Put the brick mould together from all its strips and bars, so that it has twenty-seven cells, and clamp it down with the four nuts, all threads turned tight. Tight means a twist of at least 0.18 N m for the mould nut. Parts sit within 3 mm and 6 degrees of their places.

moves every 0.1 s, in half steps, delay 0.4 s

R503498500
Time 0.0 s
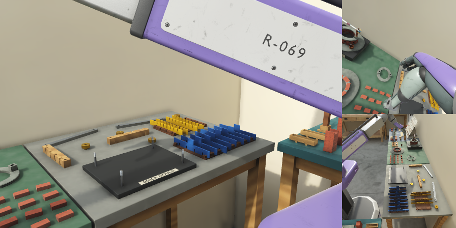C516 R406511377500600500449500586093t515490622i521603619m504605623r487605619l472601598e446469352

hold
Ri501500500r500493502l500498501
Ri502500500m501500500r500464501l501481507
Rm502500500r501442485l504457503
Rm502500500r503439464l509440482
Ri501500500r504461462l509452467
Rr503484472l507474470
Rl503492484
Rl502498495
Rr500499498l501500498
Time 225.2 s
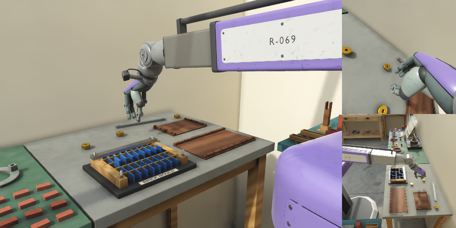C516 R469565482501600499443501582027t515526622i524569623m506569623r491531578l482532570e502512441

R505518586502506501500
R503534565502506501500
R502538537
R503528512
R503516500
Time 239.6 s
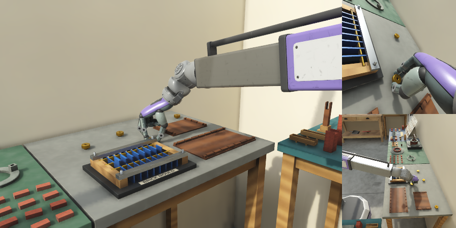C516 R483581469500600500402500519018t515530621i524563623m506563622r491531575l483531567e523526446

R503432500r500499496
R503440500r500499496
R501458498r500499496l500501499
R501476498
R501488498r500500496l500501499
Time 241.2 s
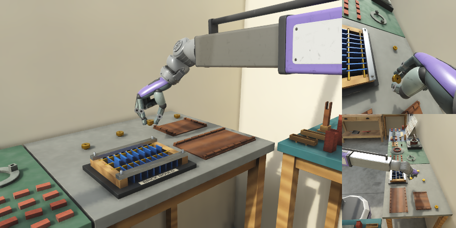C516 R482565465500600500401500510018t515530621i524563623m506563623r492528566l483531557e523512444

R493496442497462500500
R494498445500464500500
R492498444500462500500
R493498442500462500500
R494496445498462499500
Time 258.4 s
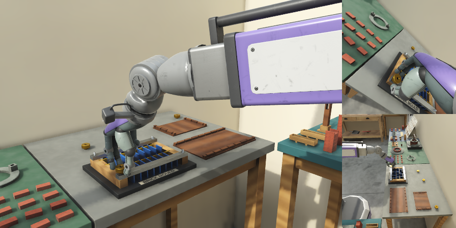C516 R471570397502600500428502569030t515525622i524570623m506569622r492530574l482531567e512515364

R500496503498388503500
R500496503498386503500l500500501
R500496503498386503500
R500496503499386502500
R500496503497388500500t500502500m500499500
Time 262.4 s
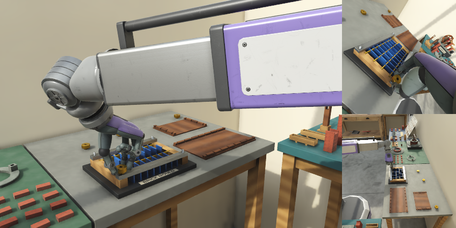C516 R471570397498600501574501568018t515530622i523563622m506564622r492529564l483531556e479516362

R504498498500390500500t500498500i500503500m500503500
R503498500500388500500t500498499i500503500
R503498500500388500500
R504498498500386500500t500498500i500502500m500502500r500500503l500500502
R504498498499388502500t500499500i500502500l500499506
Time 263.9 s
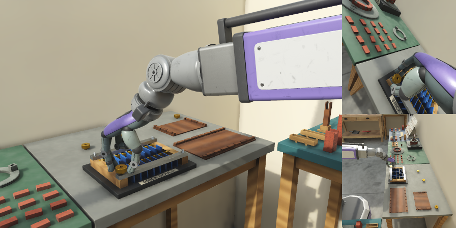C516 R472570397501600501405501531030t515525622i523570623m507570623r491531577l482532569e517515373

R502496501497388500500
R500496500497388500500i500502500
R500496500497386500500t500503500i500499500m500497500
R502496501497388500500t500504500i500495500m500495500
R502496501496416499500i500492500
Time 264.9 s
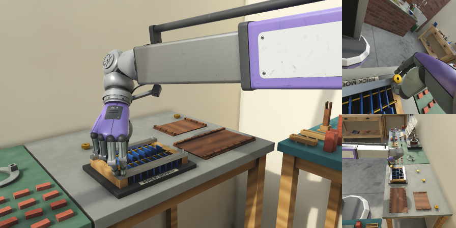C516 R471570397499600500498500400022t515528622i524565623m507566623r491531578l482533570e488516408

R503498500500570500500t501507498i499497500m500496499l502499496
R504498498500600500500r500499496l502499496
R503498500500610500500t501506498i500497499m500496498r500499496l501499496
R503498500500612500500t501508498i500496499m500495498r500499496l501499496
R503498500500612503500t501509497i500496499m500494498r500499496l501499496
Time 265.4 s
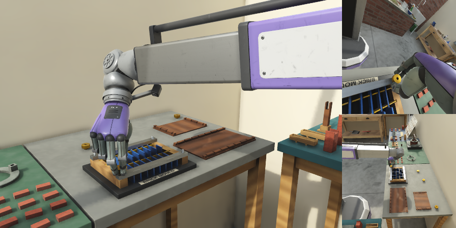C516 R471570397500600500486500401019t515530622i524564623m506564623r491531576l482532568e488516408

R503496500502612501500t501511497i499495499m499493498r500499496l501500496
R503496500502614501500t501512496m499492497r500499496
R503498500502614501500i499494498r500499496l500500498
R503498500502612501500t501513496i499493499m500491497r500499496l500500498
R503496500503610500500r500500496
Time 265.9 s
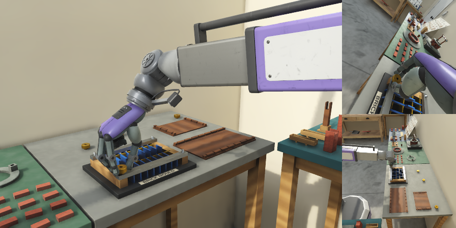C516 R471570397501600499410500455019t515531621i524564623m507565623r492529571l484530561e510516397

R503496500503606500500
R500498500504602501500
R502498501503604500500i499493498r500500497
R502498501503606500500
R502498501503610500500
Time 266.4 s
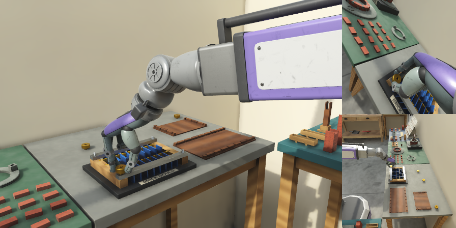C516 R472570397501600499414502551018t515531621i524564623m506564623r492528566l483530557e517515373

R502498501501612498500
R502496501501612498500
R502496501500612497500
R502498501500614497500t502515495i499495499
R502498501500614497500t501509497i499497499m500495498r500500499
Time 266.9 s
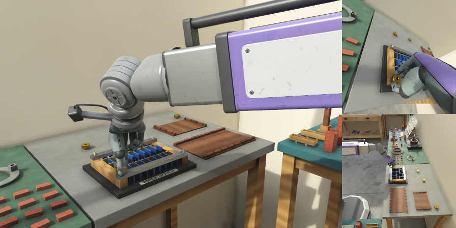C516 R471570397499600499491501600018t515531622i524563623m506564623r492528565l483531557e502515358

R503498500500612497500t500502500i500499500m500499500r500500499l500501500
R502496501498578496500t500499500i500501500m500501500r499500500l500500499
R502498501497498498500r499500500l500499500
R503498500498426499500t501500500i500502500m500501500r501500500l500500501
R505498496500394500500t501499500r501500500
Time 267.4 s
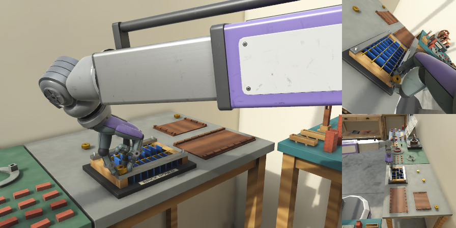C516 R471570397499600500573501569018t515530622i524562623m506564623r492528565l483530557e477516364

R504498498500388500500t500496500i500504500m500504500
R503498500500388500500t499496499
R503496500502386501500t500498499m500504499r499500503l500500502
R501496498500386503500i500502500m500502500l500500508
R504498498500386503500t500501500i500502500m500501500r499502508l500500506
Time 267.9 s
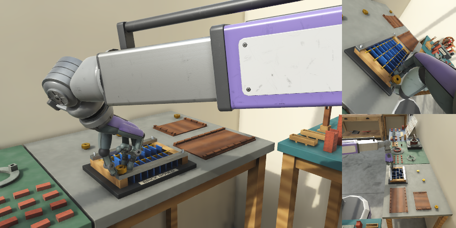C516 R471570397500600499564500576023t516527622i524564623m506565623r493528565l483531557e479516363

R503498500500388503500r500502507l500501508
R503498500500390503500r500501505
R502496501500396503500i500501500r500501503l500502504
R503496502500398503500r499501503l500501502
R503496502500394503500l500501502
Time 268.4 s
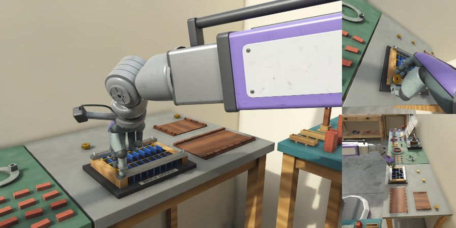C516 R471570397501600499462501592030t515525621i524569623m506570623r492529571l482531563e504515359

R502498501500390503500r500501502
R500498503499386504500l500500502
R500496503498386503500
R502496501499386502500l500500502
R502496501499386502500
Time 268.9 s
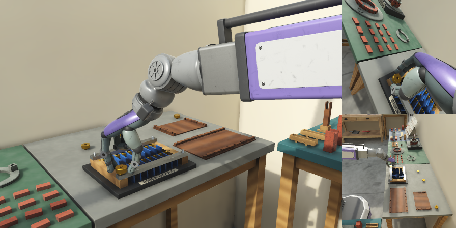C516 R472570397501600500403501524030t515525622i524570623m506570623r491531577l482532568e517515375

R502496501497386500500
R500496503497386500500t500501500i500501500m500498500
R500498500497388500500t500504500i500497500m500495500
R500498500498396499500i500494500m500495500
R500496500498432499500t500504500m500495500
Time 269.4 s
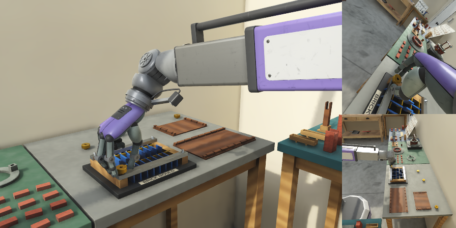C516 R472570397500600501428501431030t515525622i524570623m506570623r492532578l482532570e508516398

R502496501t500503500
R503498500500494500500t500499500m500499500
R503498500500498500500t500505499i499499500m500497499r500499499l501500500
Rt501510496i499497499m500494497r500499496l501499497
R503498500500508500500t501515496i499495499m500492497l502499496
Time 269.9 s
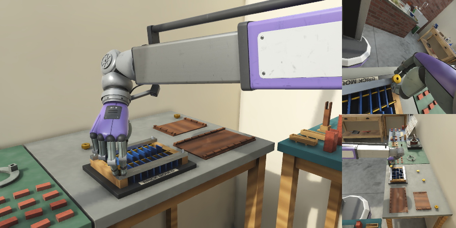C516 R471570397500600500499500400021t515529622i524565623m506565623r492532578l482532570e487516408

R503498500500544500500t501513496i499494499r500499496
R503498500500584500500t501511497i499495499r500499496l502499496
R503498500499606502500t501509497i499496499r500499496l501499496
R503498500500612503500t501510497m499492497r500499496l501499496
R503498500502612501500t501512496i499495499m499492497r500499496l501499496
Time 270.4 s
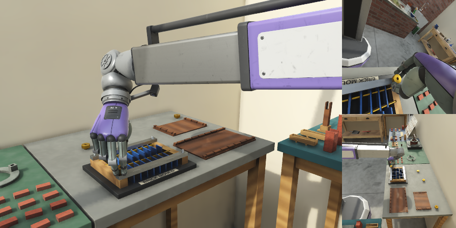C516 R471570397500600500498500400019t515530621i524564622m507564623r492531576l482531568e487516408

R503498500502610501500t501513496m499491497r500499496l501500497
R503498500502612501500r500499496
R503498500502612501500r500499496l500501498
R502498501502612501500r500499496
R502498501503610500500
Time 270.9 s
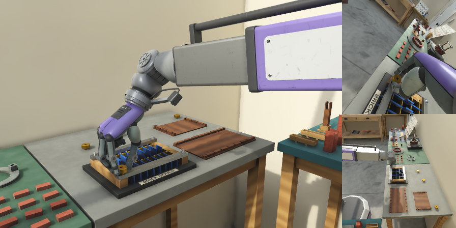C516 R471570397501600500416500446018t515530621i523564623m506564623r492529570l484530561e508516399

R503498500503608500500m500492497r500500497l500501499
R503498500502604501500
R502498501502602501500
R502498501501604498500
R502498501501608498500t500513496r499501498
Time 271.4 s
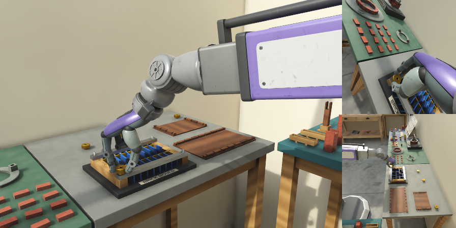C516 R472570397501600499409501541018t516531622i524564623m506564623r492528566l483530558e517515376

R502498501501612498500
R502498501501614498500
R503498502501612498500
R503498502501614498500
R503498502500612497500t500512496m499493497r500500499
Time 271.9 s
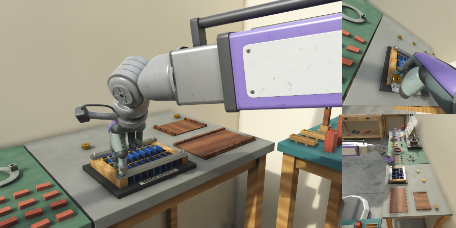C516 R471570397500600499479501598018t516530622i523564623m507564623r492528564l483531557e505515359

R503498502497612498500t500506499i500498500m500497499
R503498500497610498500t501500500i500501500m500501500r499500500
R503498500498548499500t501500500r499500500
R503498500498462499500t501500500i500502500m500501500r500500499
R504498498498408499500t500499500i500502500r500500499
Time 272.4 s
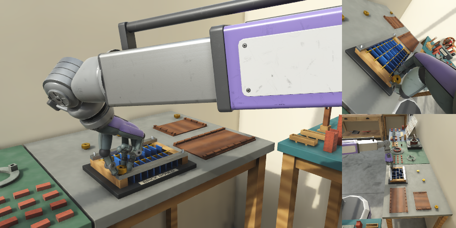C516 R471570397499600500571500570018t514530622i523563622m506563623r492529564l483531556e480516362

R504498498498392499500t500498500i500503500m500502500
R504498498500386500500t500497499i500504500m500504500
R503498500499386502500i500502500
R503498500499388502500i500502500m500503500r500501504l500501504
R503498500500388503500r500501506l500500508
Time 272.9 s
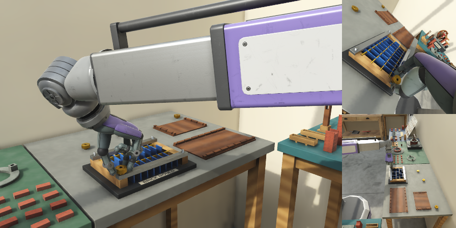C516 R471570397500600500566500575023t515527622i523565623m507565623r492529564l483531557e476516364

R503498500500390503500i500502500l500500510
R503498500500392503500r500500506l500500506
R503498500500396503500r500500505
R503498502500396503500r500501503l500501502
R503498502499396502500r500501503l500501502
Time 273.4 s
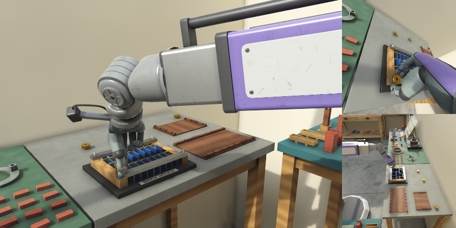C516 R471570397501600499482501598029t515525621i523568623m507570623r492529568l483532560e501515358

R502496504498392503500r499502503l500501505
R500496503498388503500
R500496503498386503500
R502496501498388503500l500500501
R502496501496388502500
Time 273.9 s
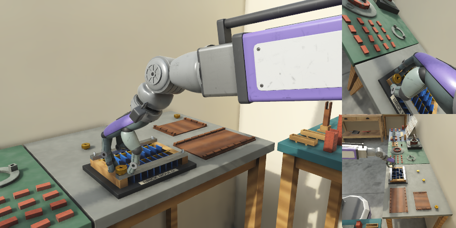C516 R472570397502600501406502535030t515525621i524570623m507570623r492530576l482532567e516515372

R500496503496386502500
R499496502497386500500
R502496501497386500500t500502500i500499500m500496499
R502496501497386500500t500504500i500497500m500494499
R502496501497408500500m500494500
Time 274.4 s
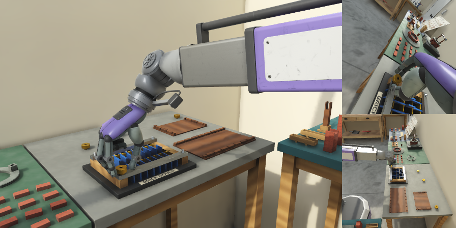C516 R472570397501600501414501449030t515525621i524570623m507570623r491532579l482532570e511516396

R500496500497450500500t500503500i500497500m500496500
Rt500503500i500497500m500501500
R502496501498498499500
Rt500498500i500497500
Rt500503499i500499500m500496499
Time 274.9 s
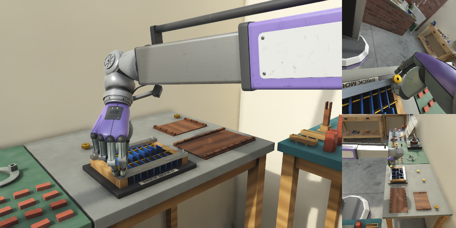C516 R471570397499600500497500400023t515528621i524567623m507565623r491532579l482532570e488516407

Rt500509497i499497499m499493498r500499496l501499497
R503498500500504500500t500509498l502499496
R503498500500538500500r500499496
R503498500502578501500t501508498i500497500r500499496l502500496
R504498498502602501500t501509497i500496499m500495498r500499496l501499496
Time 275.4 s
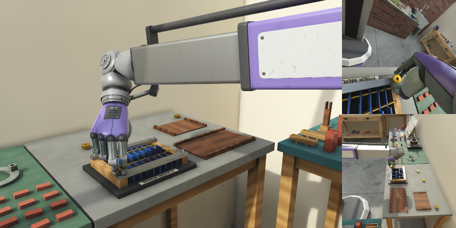C516 R471570397500600499500499400021t515529621i524565623m507565623r491532579l482532570e486517408

R504498498500608500500t501510497i500495499m500494498r500499496l501499496
R503498500499610502500t502512496i499495498m500493497r500499496l501499496
R503498500500608503500t502513496i499495499r500499496l501500497
R503498500502608501500m500492498r500499496l501500497
R503498500502608501500i499494499r500499496
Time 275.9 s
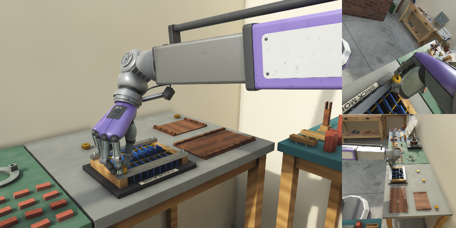C516 R471570397501600500447500415019t515530621i524564623m506564622r491530573l483531563e498516406

R501498498502608501500r500500496l500501498
R503498500502606501500r500500496
R503498500503606500500
R503498500503604500500r500500496
R501498498503604500500
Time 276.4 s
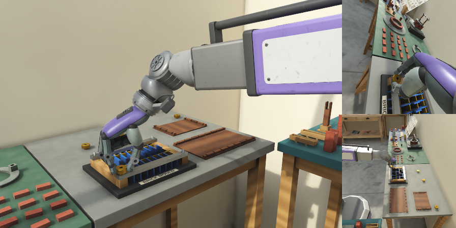C516 R471570397501600499400501495018t515530621i524564623m506564623r492528568l484530558e515516387

R500498500503604500500
R502498501503604500500
R503498502503606500500
R503498502501608498500
R502498501501606498500
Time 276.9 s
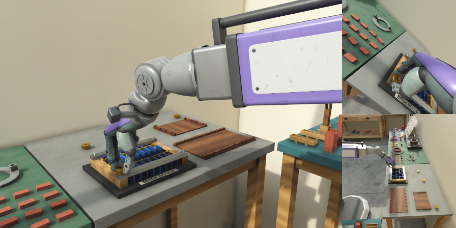C516 R471570397500600499437501578018t515531621i524564623m506564623r492529565l483531556e513515366

R500496500502578497500t506513496
R500496500501536496500
Rt509513496
R499498502
R499498502500500500500t510514495
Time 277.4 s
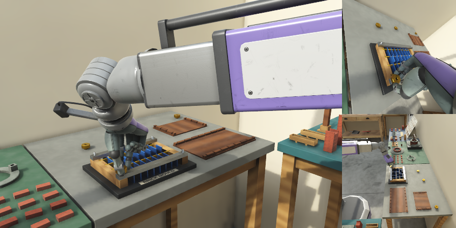C516 R472570397499600500525500597016t511531621i523563622m506562623r492529564l483531556e494516358

Rt511523490i498490497m499490495r500501499
Rt511527488i498488496m499488494
Rt511529487i498486496m499486494
R499498502499502502500m500487494r500500498
R498498503499534502500t512528487
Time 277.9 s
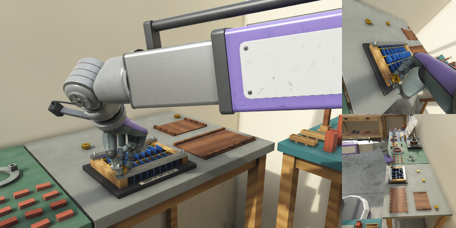C516 R472570397500600500532500595016t511531621i523563622m506561623r492529564l483531556e489516358

R496498505498576499500
R494498505498606499500t512527488m499490495
R495498506500614500500t513525489i497487496m499491496
R495496506500584500500t514524490i498488497
R497496508498540499500t516522491i498489497m500492497
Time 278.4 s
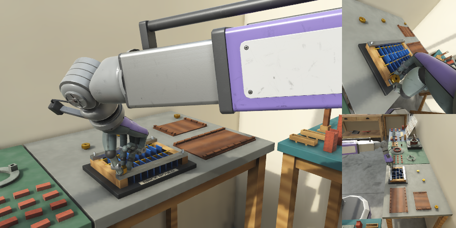C516 R472570397500600500540500592014t512532621i524563622m506559622r492529564l483531556e487516359

Rt517521491i498489497
Rt516519493i497490497m500492497
Rt514517494i498491498m500493497
Rt506508498i499496499m500497499r500500499
Rt500501500i501500500m501500500r500500501l499500500
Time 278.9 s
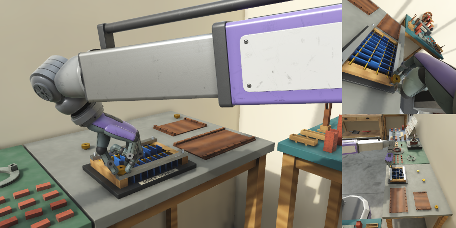C516 R471570397500600500591500541014t509532621i524563623m505561622r492529564l483531556e470516370

Rt500500499i500501500m500501500r499500500l500500499
Rt501500500i500501500r500500499l501500500
R499498504t502500500i500501500m500500499r500500499l501500500
Rt503500500i500502500m500500499
R502498501t504496499i500506500m500504499r500500502l500500502
Rt506492500i500509500m501508499r500499505l500500505
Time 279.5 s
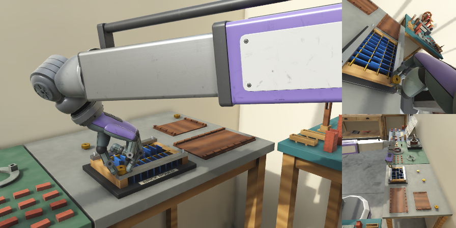C516 R471570397500600500591500540018t507530621i524564623m505563623r492529565l482531556e470516371

Rt506493500i500507500m501508499r499501509l500500510
R503498500500498500500t504497501i500503500m501504500l500500506
R503496500500466500500r499502505l499501508
R503496500500422500500m500499501r500501503
R504494498500394500500t500501500r500501503l500501506
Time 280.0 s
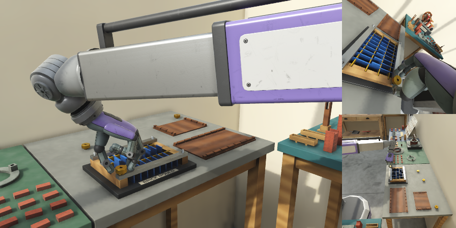C516 R471570398500600500591500540032t512524621i524571623m505570622r492528568l483531559e469516372

R502494497500384500500r500501503l500501502
R501492498502382501500l500501502
R503492500500384503500
R499482504500412503500
R495470514502456504500m500501500
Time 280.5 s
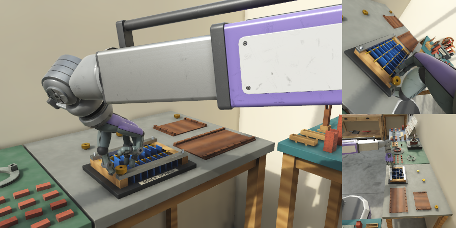C516 R471569398501600499556500583035t515522622i524573623m506572623r491531577l482532569e478515363

R480472533502474501500
R467484558502472501500
R455492576499466502500
R452496584499464502500
R449498587502462501500
